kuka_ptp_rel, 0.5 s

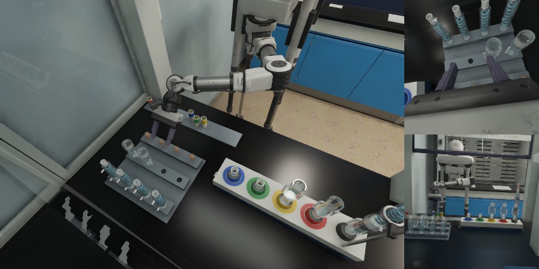R joints -36 101 93 102 123 70 -76, 883 -131 199, 70 1 -71, 1 -100 0, 62. Torso joints 655. Base. Camera 1169 265 862, -47 -32 -82, -51 86 -4

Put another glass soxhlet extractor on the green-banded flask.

PTP_REL {A1 9.67, A2 -2.71, A3 2.39, A4 -9.07, A5 2.33, A6 -0.07, A7 -0.89}
